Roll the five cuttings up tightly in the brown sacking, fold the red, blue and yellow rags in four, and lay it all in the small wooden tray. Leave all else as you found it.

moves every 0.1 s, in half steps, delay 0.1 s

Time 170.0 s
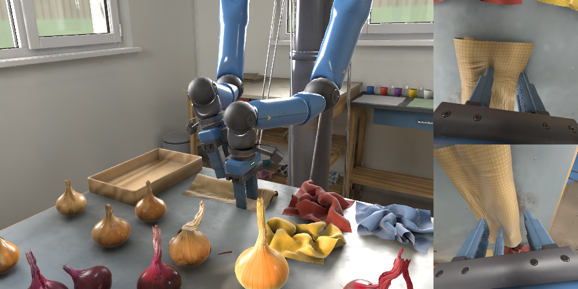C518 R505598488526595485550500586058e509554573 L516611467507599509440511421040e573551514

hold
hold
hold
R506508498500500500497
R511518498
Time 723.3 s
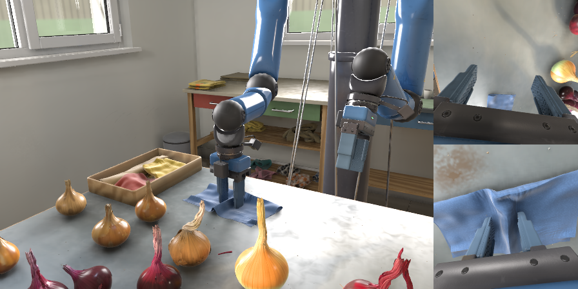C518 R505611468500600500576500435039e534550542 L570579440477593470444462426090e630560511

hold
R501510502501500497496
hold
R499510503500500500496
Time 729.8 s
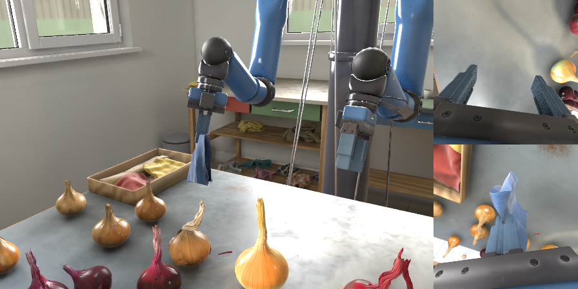C518 R485572477477594473597523499003e533555554 L570579440477593470444462426090e630560511

R464494521500474512500
R464496518500474512500
R464498518500476512500
R464500521502478511500
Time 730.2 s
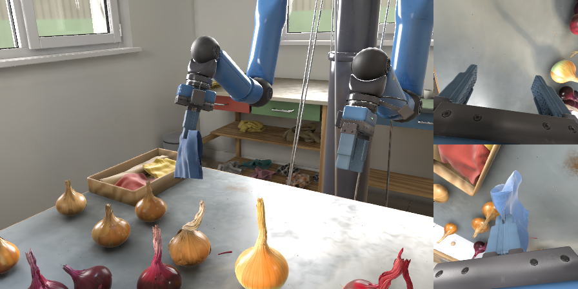C518 R477570482476592468593531519003e532555557 L570579440477593470444462426090e630560511

R465500520504480509500
R464500518504480509500
R464500518502480511500
R464500518502480511500
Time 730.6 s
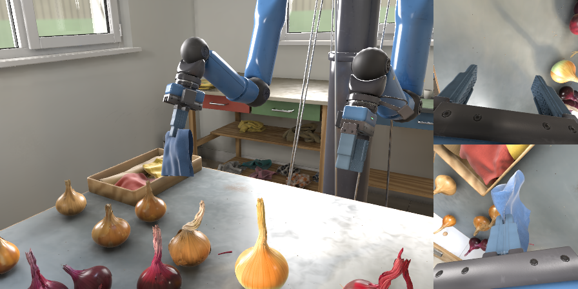C518 R469570486474590466586538535003e530555559 L570579440477593470444462426090e630560511

R463498519504478509500
R463498519504478509500
R461500518502480511500
R460500519502480511500
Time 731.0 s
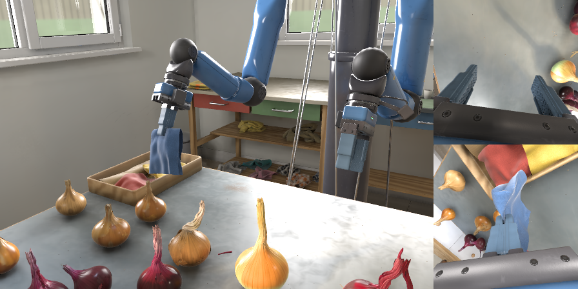C518 R461570490473589463576543549003e527555561 L570579440477593470444462426090e630560511

R461500520502480511500
R463500519505480511500
R461500518505480511500
R460500519502480511500
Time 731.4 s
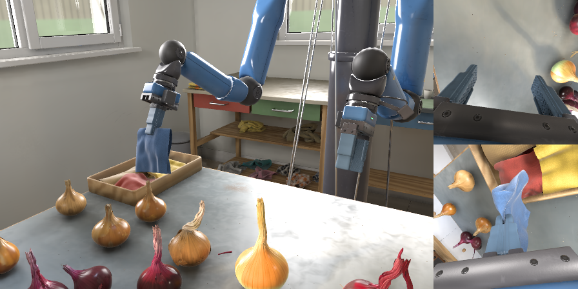C518 R452571494472588461563547561003e524555562 L570579440477593470444462426090e630560511

R458500520502478511500
R463500519503480508500
R479498511502490506500
hold
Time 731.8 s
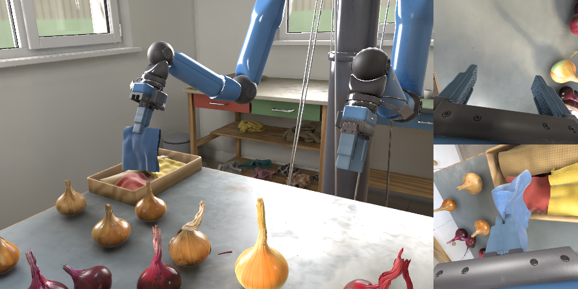C518 R443571498473587458549550571003e519553562 L570579440477593470444462426090e630560511

R502500499500500500500
hold
hold
hold
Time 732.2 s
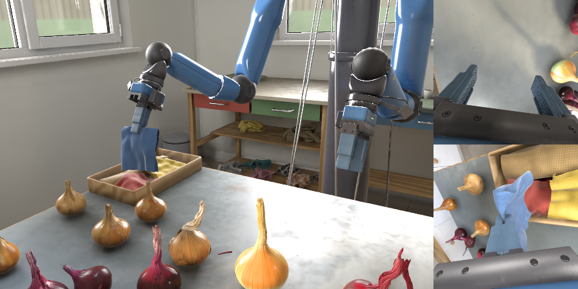C518 R442571499472587458548550572003e519553563 L570579439477593470444462426090e630560511

hold
hold
hold
hold
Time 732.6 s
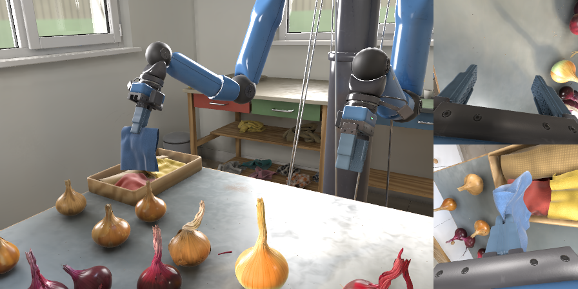C518 R442571499472587458548550572003e519553563 L570579440477593470444462426090e630560511

hold
hold
hold
R492506491498500501500
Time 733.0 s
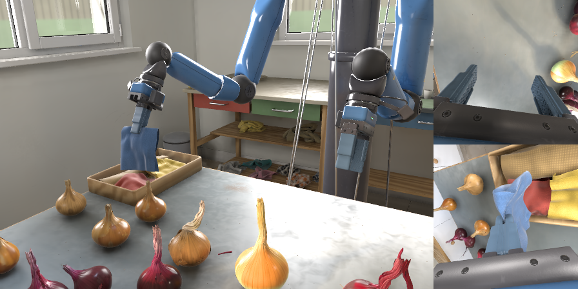C518 R442571499472587458548550572003e519553562 L570579440477593470444462426090e630560511

R485512484495500503500
R484516482493500504500
R486516485493500504500
R490516492493500504500
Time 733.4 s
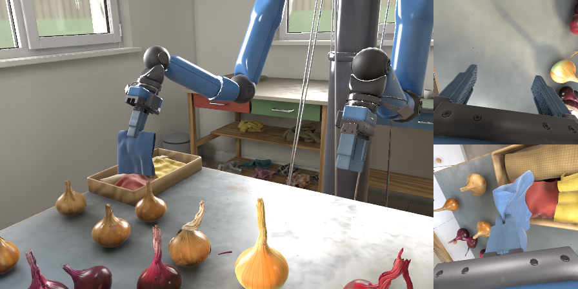C518 R439573496471585456547553570003e519553562 L570579439477593470444462426090e630560511

R495516496494500506500
R499518498493500507500
R501520502492500505500
R503520505492500505500
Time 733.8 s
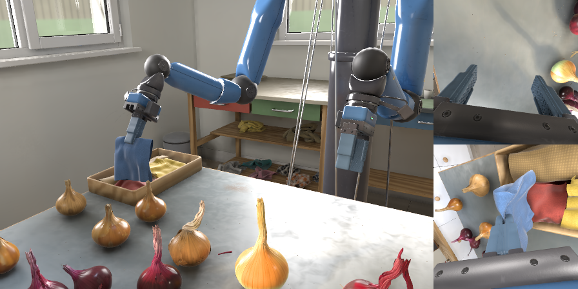C518 R438577494467581452545558568003e521554564 L570579440477593470444462426090e630560511

R505520508493500504500
R505520508493500504500
R507520510492500505500
R508518509493500504500
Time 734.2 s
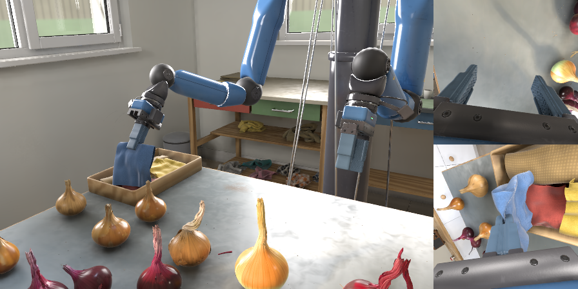C518 R439582496465577447543564564003e526556567 L570579440477593470444462426090e630560511

R509518511495500503500
R509516511495500503500
R510516512493500504500
R510516515493500504500
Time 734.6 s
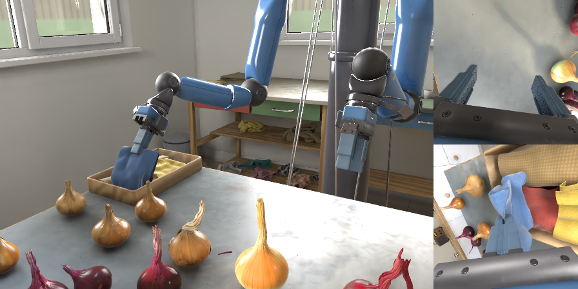C518 R441586498462573443541568561003e531558571 L570579440477593470444462426090e630560511

R511516517495500503500
R512514518496500505500
R513514516496500505500
R513514516495500503500
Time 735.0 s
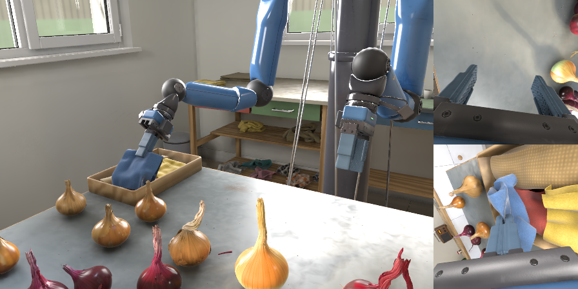C518 R443590502460570440539572558003e536559574 L570579440477593470444462426090e630560511

R510512515495500503500
R511512514497500502500
R511512514498500501500
R511514514
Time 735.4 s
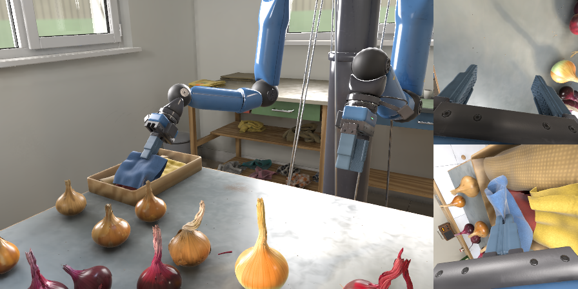C518 R446593505459567438537574556003e541560577 L570579440477593470444462426090e630560511

R509512513
R509512513
R510512515498500501500
R511510514
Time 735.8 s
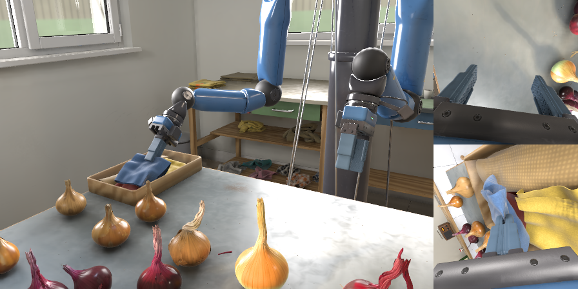C518 R448596508459567438537575556003e544560579 L570579440477593470444462426090e630560511

R510510512
R509510513
R509508513
R508506512
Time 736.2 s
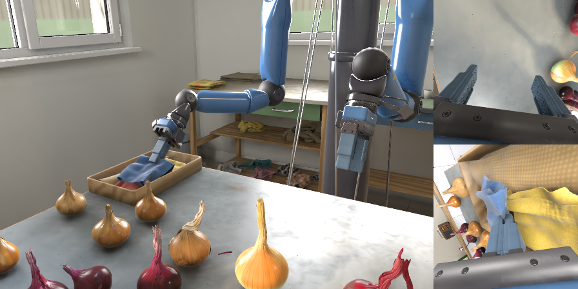C518 R450598511458566438536575555003e547560581 L570579440477593470444462426090e630560511

R509506511
R510506512502500499500
R508504512
hold
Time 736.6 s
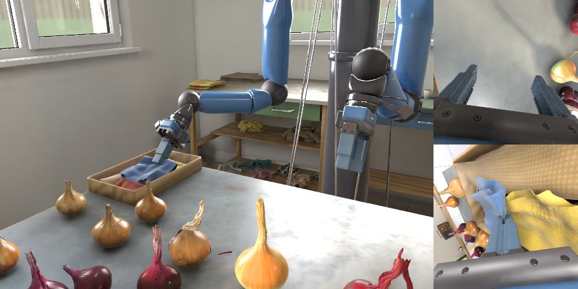C518 R452600514458566438537575555003e550560582 L570579440477593470444462426090e630560511

R501500502
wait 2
R501500502500500500510
R501500502500500500505
R500500500500500500508
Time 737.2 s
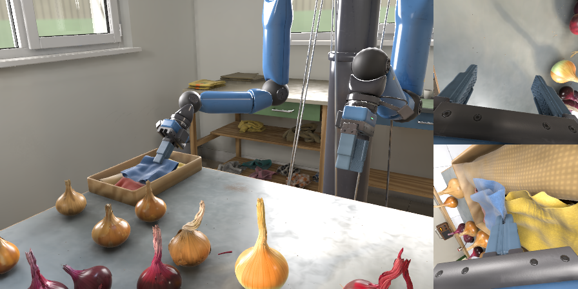C518 R452600515459567438537575556003e550560582 L570579440477593470444462426090e630560511

hold
hold
hold
R500498500500500500505
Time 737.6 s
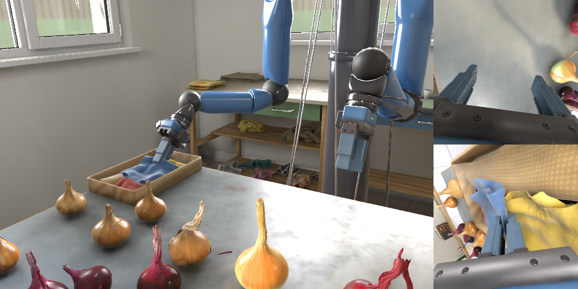C518 R452600515459567438537574556011e550560582 L570579440477593470444462426090e630560511

hold
hold
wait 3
R502500503
R504498507
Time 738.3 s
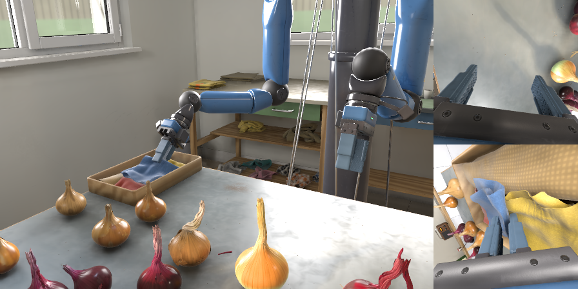C518 R452600515459567438537574556016e550560582 L570579440477593470444462426090e630560511

R508496512502500499500
R513492516
R514488517500500500503
R513488520
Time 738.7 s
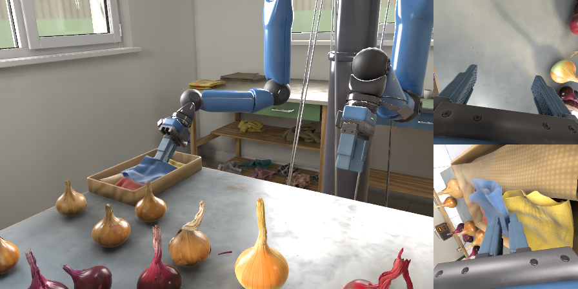C518 R454599517459567439537574556016e552560583 L570579440477593470444462426090e630560511

R513488520502500499500
R511488517
R507486510503500498500
R504484507508498495500
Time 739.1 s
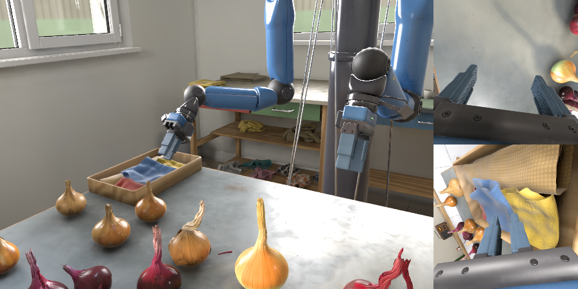C518 R457596521459568439538573557019e556560584 L570579440477593470444462426090e630560511

R503480505510498493503
R500478504512500492500
R499476503512500492500
R499472503512500492500
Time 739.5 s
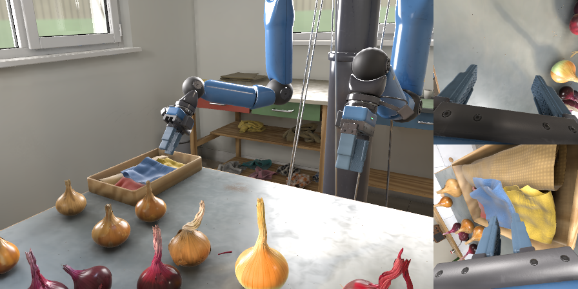C518 R458592523463574444541567562022e553560583 L570579440477593470444462426090e630560511

R501478502507500493500
hold
R500498500502500499503
hold
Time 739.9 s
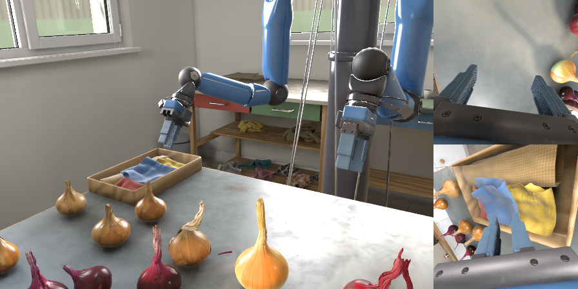C518 R458588523466579448544562565022e550560582 L570579439477593470444462426090e630560511

hold
hold
hold
hold
hold
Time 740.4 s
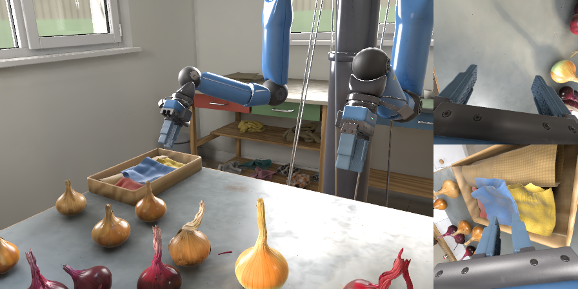C518 R457588523466579449544561566025e549560582 L570579440477593470444462426090e630560511

hold
R493498493499514491500
R484496486501526483500
R481494481503530479500
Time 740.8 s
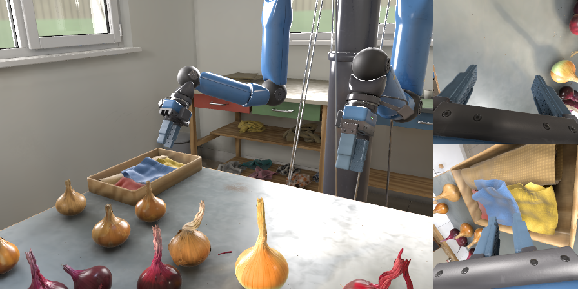C518 R456587522466580451551559562025e548560581 L570579440477593470444462426090e630560511

R481496481503530479500
R480496484503530479500
R483498485502530477500
R483498485502530477500
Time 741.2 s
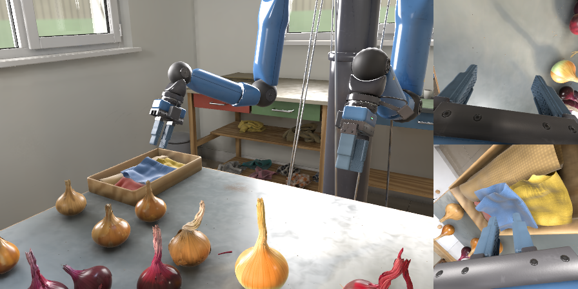C518 R452587518470587461573548549025e539560577 L570579439477593470444462426090e630560511

R482498483501530480500
R482498483501530480500
R482500483503530479500
R482500483504530483500
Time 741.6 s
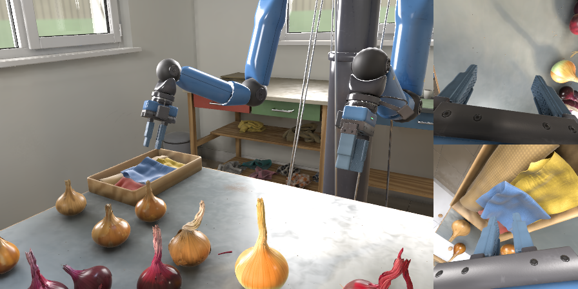C518 R448587514476592468589534530025e530558571 L570579440477593470444462426090e630560511

R483500485503528486500
R481502486502528489500
R482502483502528489500
R482502483502528489500
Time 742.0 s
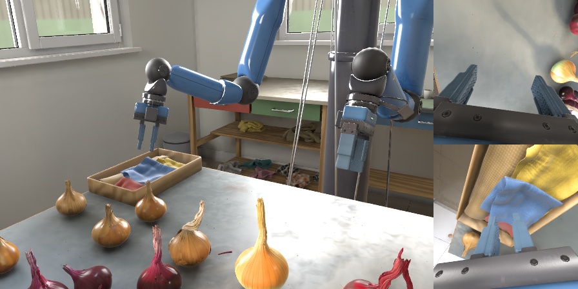C518 R444587511479595476597524510025e522555565 L570579440477593470444462426090e630560511

R482504483502528489500
R483506485502528489500
R483506485502528489500
R482506483502528489500
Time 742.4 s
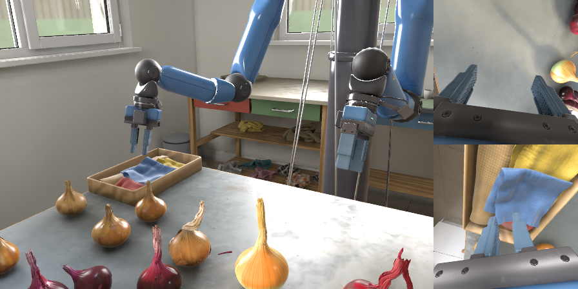C518 R440588507483597482598515488025e516551560 L570579439477593470444462426090e630560511

R482508483502528489500
R483508485502530489500
R481510486504530488500
R480510484504528488500
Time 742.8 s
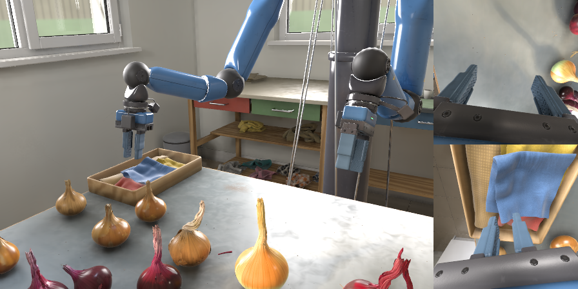C518 R436590503488598487594507467025e509547555 L570579440477593470444462426090e630560511

R483508485503526491500
R492504491501516494500
hold
R500500500
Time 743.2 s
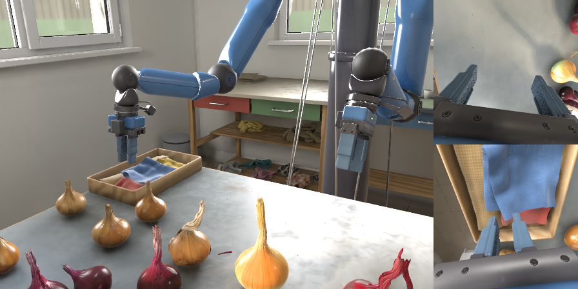C518 R433592500493599491588502453025e503542551 L570579439477593470444462426090e630560511

hold
R500500500500498500503
R498506497500494500500
R497514492501490502500
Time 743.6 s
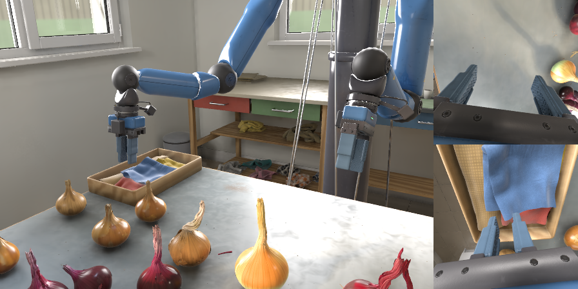C518 R433592500493599491589502454025e503542551 L570579440477593470444462426090e630560511

R497518492501488502500
R498516494501488502500
R498514494499488503500
R500516496500490500500
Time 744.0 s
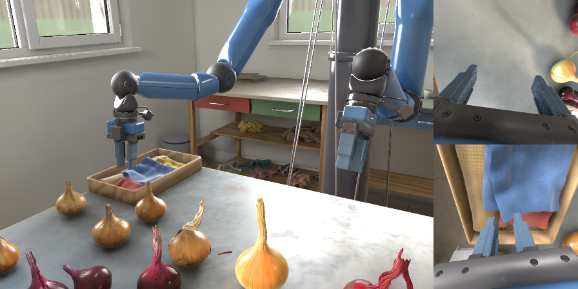C518 R432596499493599491592503462028e502541550 L570579439477593470444462426090e630560511

R499518498500494500500
R500516500
R501516502
R501516502
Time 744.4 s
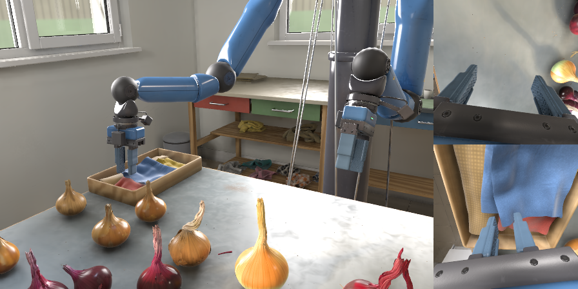C518 R432600498493599490594503465028e502541549 L570579439477593470444462426090e630560511

R500512500
R500508500
R500504500
hold
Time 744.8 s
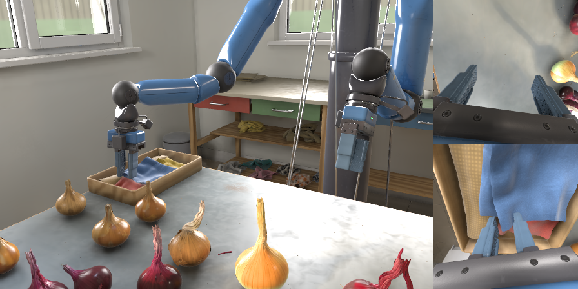C518 R432602498493599490594504465028e502541549 L570579440477593470444462426090e630560511

hold
R500498500500500500497
hold
hold
hold
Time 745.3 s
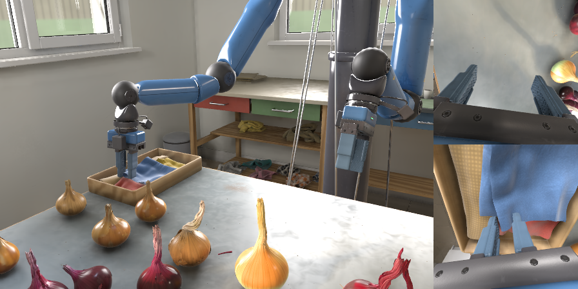C518 R432602498493599490594504465025e502541549 L570579440477593470444462426090e630560511

R498500501500500500496
hold
R497500502500500500496
R495498503
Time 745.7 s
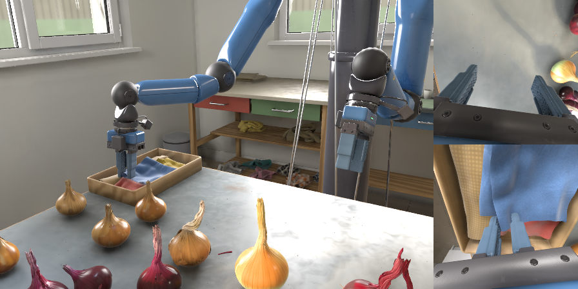C518 R432603498493599490594503465016e502541549 L570579440477593470444462426090e630560511

R495498503500500500496
R494500502
R494500502500500500496
R494498502
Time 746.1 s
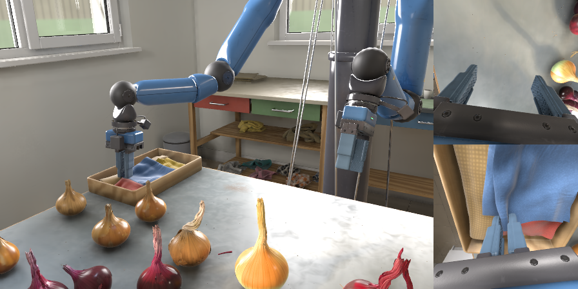C518 R431603499493599490594503465010e501540549 L570579440477593470444462426090e630560511

R492498503500500500497
hold
R497500502500500500497
hold
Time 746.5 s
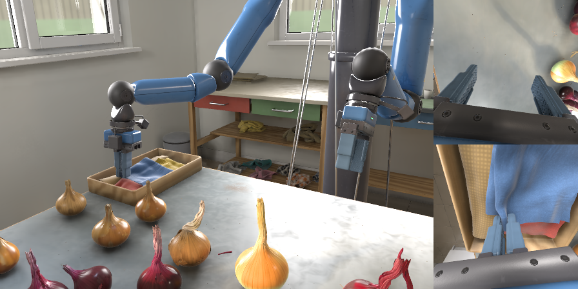C518 R429602499493599490594503465010e500539549 L570579440477593470444462426090e630560511

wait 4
R500498500
hold
hold
hold
R499498503500502500500
R499496503500504500500
R500496504500504500500
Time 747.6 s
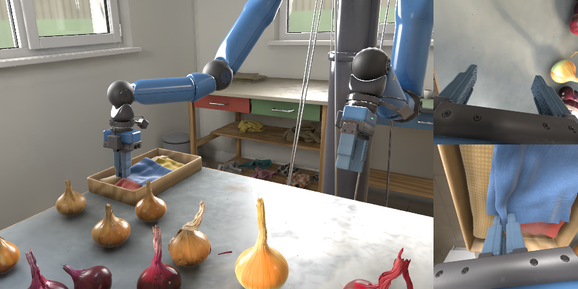C518 R429602500493599491594503465010e500539549 L570579439477593470444462426090e630560511

R500496504500504500500
R500496504499508498500
R498496504499510498500
R499498506500510500500
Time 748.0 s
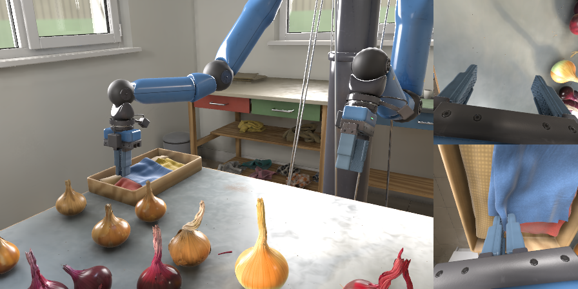C518 R429601500493599490592503461010e500539550 L570579440477593470444462426090e630560511

R499498506500512500500
R500498504499512498500
R499496506497510499500
R497498507497510499500
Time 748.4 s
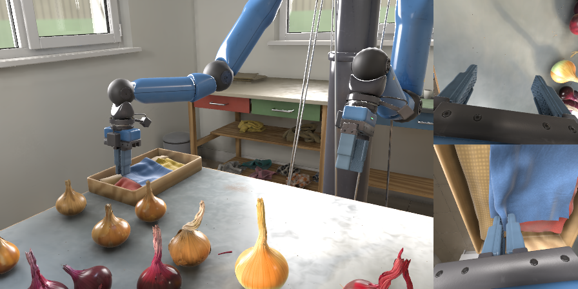C518 R429601502493599491588502453010e500540550 L570579440477593470444462426090e630560511

R499500506499510498500
R500500504
R499498503500502500500
hold
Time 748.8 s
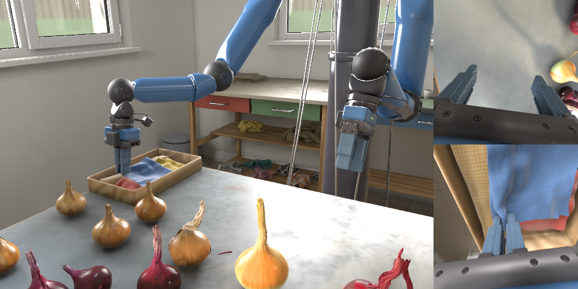C518 R428601503493599490585501447010e500540551 L570579440477593470444462426090e630560511

hold
R498500501
R495500503500500500495
R493500504
R495498503500500500510
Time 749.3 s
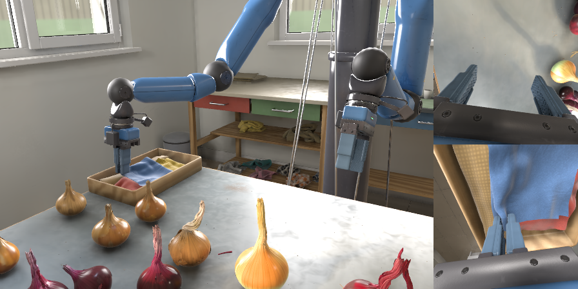C518 R428601503493599490585501447010e500540551 L570579440477593470444462426090e630560511

R498498504500500500505
R498498504500500500510
hold
hold
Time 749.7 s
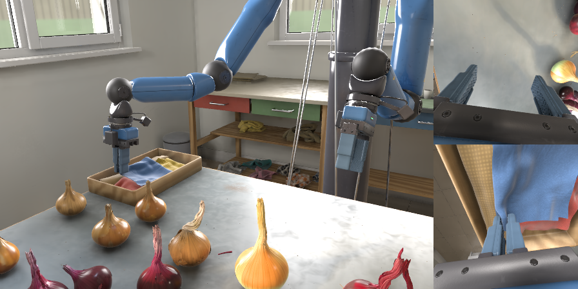C518 R427601504493599490585501447010e499540551 L570579440477593470444462426090e630560511

R500500500
hold
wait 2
R500498500
R500496500
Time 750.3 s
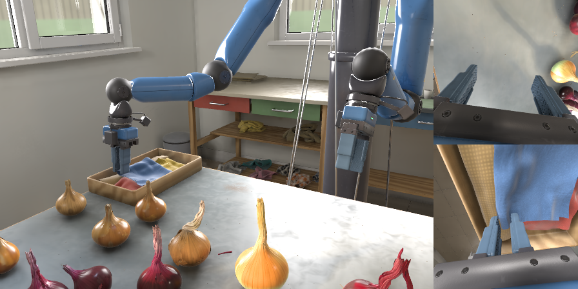C518 R427601504493599490585501447020e499540551 L570579440477593470444462426090e630560511

R500494500500500500503
R500494500
R500492500
R501490502500500500504
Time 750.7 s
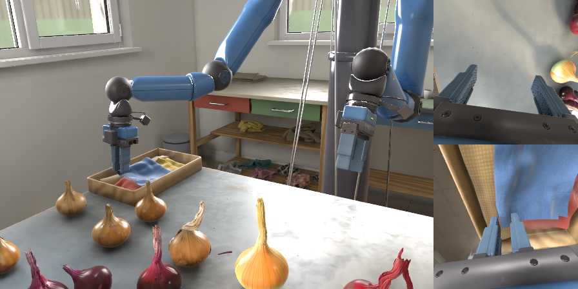C518 R427600504493599490585501447020e499540551 L570579440477593470444462426090e630560511

R501486502
R501484502
R501480502
R504480502
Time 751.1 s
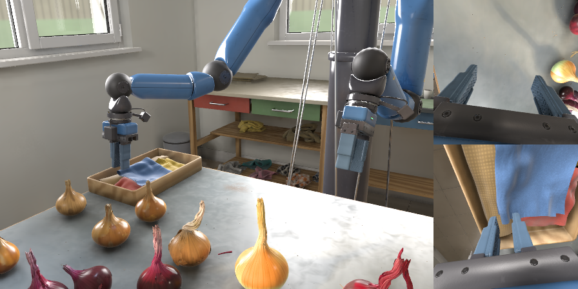C518 R427597504493599490585501447024e499540552 L570579440477593470444462426090e630560511

R502476503
R502476503500500500503
R501484502
hold
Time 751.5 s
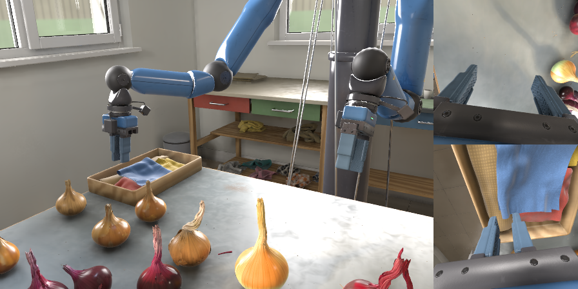C518 R427592505493599490585501447024e500540552 L570579440477593470444462426090e630560511

hold
hold
hold
hold
R513492516498500501508
